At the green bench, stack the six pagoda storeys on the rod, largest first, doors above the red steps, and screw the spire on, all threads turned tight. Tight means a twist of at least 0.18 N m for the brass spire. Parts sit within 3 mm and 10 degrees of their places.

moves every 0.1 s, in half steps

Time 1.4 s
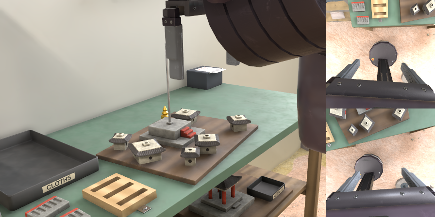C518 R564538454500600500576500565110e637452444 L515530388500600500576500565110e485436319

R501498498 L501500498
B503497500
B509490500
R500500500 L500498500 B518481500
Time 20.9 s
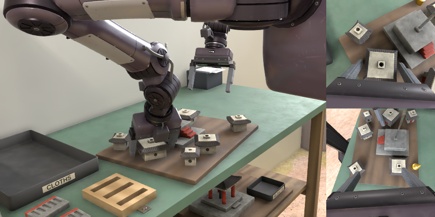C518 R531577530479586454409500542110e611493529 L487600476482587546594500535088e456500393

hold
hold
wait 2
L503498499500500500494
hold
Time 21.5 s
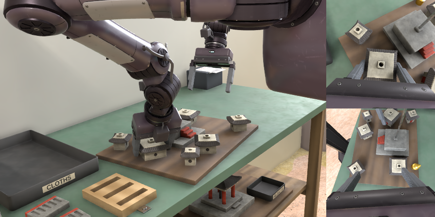C518 R531577530479586454409500542110e611493529 L488600476482587546594500535078e456500393

hold
L501498498
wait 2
R492504499500500500497 L501488498
R480510500502504501487 L501472498
R462518501502506501500 L502448505503506499500
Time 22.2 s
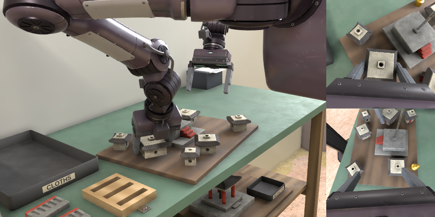C518 R528578530478587455410500543110e609494529 L488598476483587546594500534078e456499393

R448526503500510500478 L504426511502514501500e499460487
R440530502500510500500 L510410517500524500500e501454487
R445530502500510500495 L511404525500530500500e503454484
R458522501502508501500 L512402527500534500500e506454487
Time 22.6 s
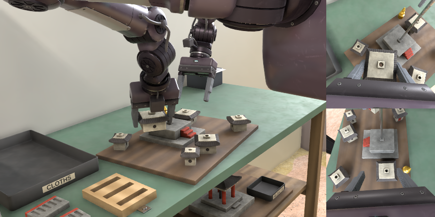C518 R516585531476586456413500549085e598498527 L489580480491587549598500518077e456490388

R476512500502506501500 L514400528500536500500e507458490
R491504500 L516400527500536500500e508460492
L516400529500536500500e509462500
L514400528500536500500e511464505
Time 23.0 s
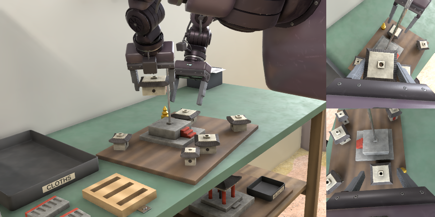C518 R512587532474587457414500551085e595500527 L492558486505587549600500491077e458481386

L514402528502536501500e512462508
L514402528502536501500e513462515
L516406529500534500500e515464524
L519420537500534500500e517470540
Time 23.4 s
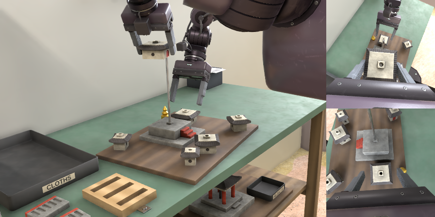C518 R512587532474587457414500551085e595500527 L495537493518587546593500464077e461472388

L525440548500534500500e521472555
L525468553500526500500e521480562
L521490551500516500500e518490558
R502498496 L516500533502508501500e513498541
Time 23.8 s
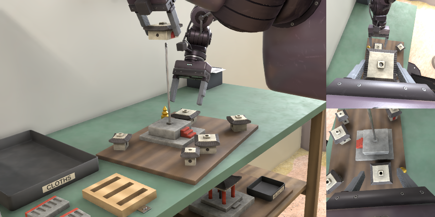C518 R513587532474587457414500551085e595500527 L499529504527587541584500446077e465467400

L509502515e505502522
Le502502510
L500498496501500498500
hold
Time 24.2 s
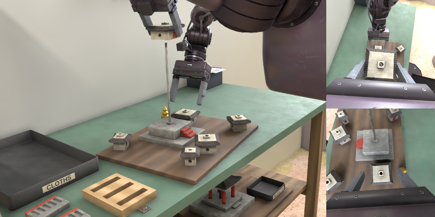C518 R513587532474587457414500551085e595500527 L500529506527587542583500445077e466467402

L501498498
hold
hold
R503498497
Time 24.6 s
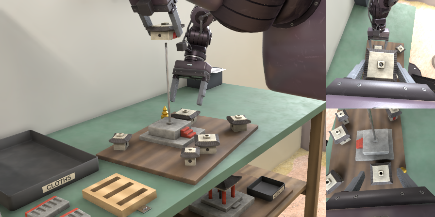C518 R513587532474587457414500551085e595500527 L500529506528587541583500445077e466467402

hold
R503498499
hold
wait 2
L502500496
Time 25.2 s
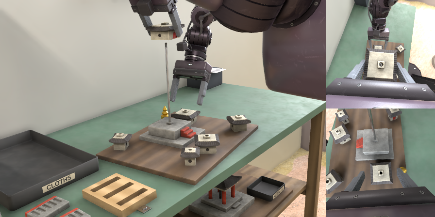C518 R513587532474587457414500551085e595500527 L500529506528587542583500445077e466467402

L500504496
L500508496
L501508498
L501508498
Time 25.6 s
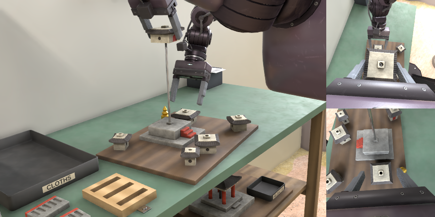C518 R513587532474587457414500551085e595500527 L500532506528587541583500445077e465468402

L501510498
L502510496
L502508496
L502508496
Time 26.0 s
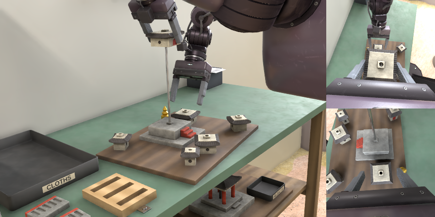C518 R513587532474587457414500551085e595500527 L500534506528587542583500445077e465470402

L502508496
L501508498
L501510498
L501510498
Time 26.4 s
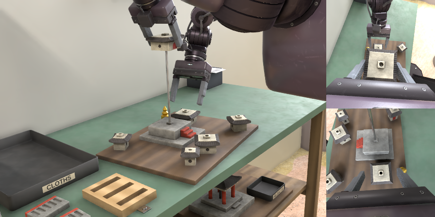C518 R513587532474587457414500551085e595500527 L500537506528587542583500445077e464471403

L502508496
L502508496
hold
L502500496
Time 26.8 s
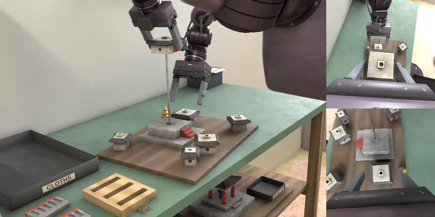C518 R513587532474587457414500551085e595500527 L500539506528587542583500445077e464472403

hold
hold
L501506498
L501520498
L501540498e498514510
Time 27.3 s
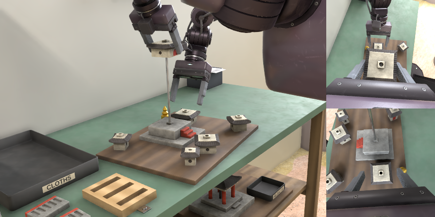C518 R513586532474587457414500551085e595500527 L500542506528587542583500445077e464473403

L501556498
L502562496
L502566496
L501568498
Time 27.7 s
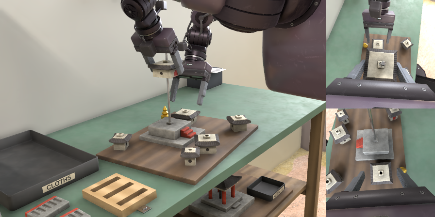C518 R513587532474587457414500551085e595500527 L500557506528587541583500445077e462479405

L501568498e497530516
L502566496e499528517
L502566496e499532517
L501568498
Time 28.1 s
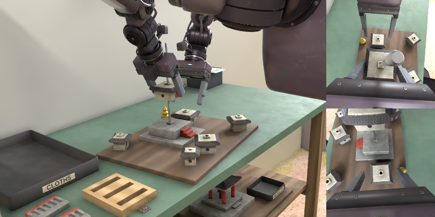C518 R513586532474587457414500551085e595500527 L500573506528587541583500445077e461485408

L499568497
L499562497
L502556496
L502540496
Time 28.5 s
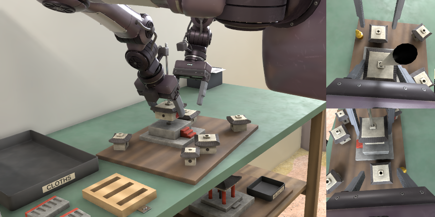C518 R513587532474587457414500551085e595500527 L500587506528587541583500445077e461493411

L502522496
L501508498
hold
hold
hold
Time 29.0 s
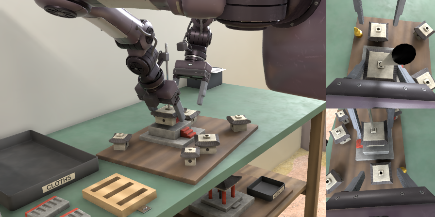C518 R513586532474587457414500551085e595500527 L500589506528587542583500445077e461496411

L502498496502502501500
L502504496
L502508496e506498511
L501508498e506502511
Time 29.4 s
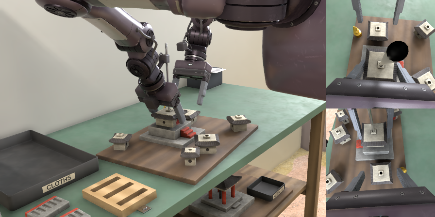C518 R513586532474587457414500551085e595500527 L500590506528586542583501444078e462495412

L501504498
hold
L501498498
hold
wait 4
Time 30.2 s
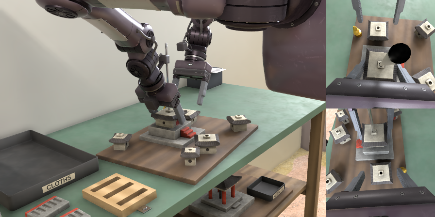C518 R513587532474587457414500551085e595500527 L500591506528587542583500444077e462496412

R502508496
R502520496
R502532496
R500540496500502500500
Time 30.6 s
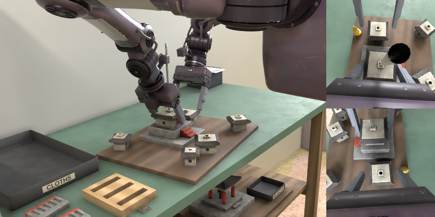C518 R513592532474587457414500551085e594502526 L500591506528587542583500444077e462496412

R500542496
R502536496
R503526497
R502516496
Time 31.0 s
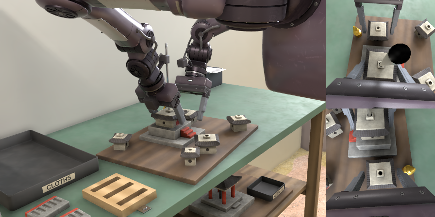C518 R512600532474587457414500552085e592507526 L500591506528587542583500444077e462496412

R502506496
hold
R503498499500500500482 L502498496500500500517
hold
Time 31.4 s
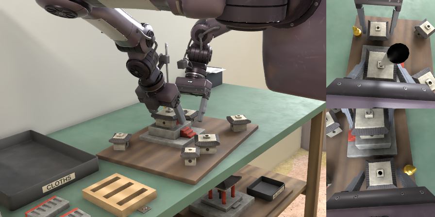C518 R512600532474587457414500552085e592507525 L500591506528587542583500444077e462496412

R502498496
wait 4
R502498496500500500494
hold
hold
hold
